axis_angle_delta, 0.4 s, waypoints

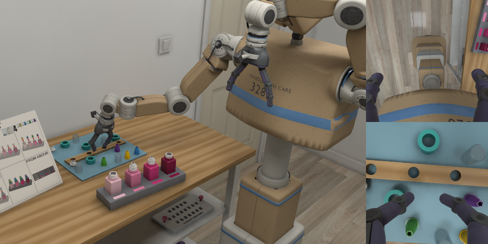R 348 -646 61, 0 -31 -95, -100 -3 1, 37, tips 0 -27 146, 0 26 147. L 284 19 509, 0 0 -100, 0 -100 0, 126, tips 0 75 146, 0 -74 147. Base. Camera 1284 672 973, -67 -60 -44, -70 72 7

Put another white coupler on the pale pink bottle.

right position: 0.1 -0.7 -0.3; rotation: -0.38 -0.08 -0.92 1.9; gripper: 3.8; index: 0.0 0.1 0.0
left position: -0.1 0.0 0.0
base: 0.0 0.0 0.0
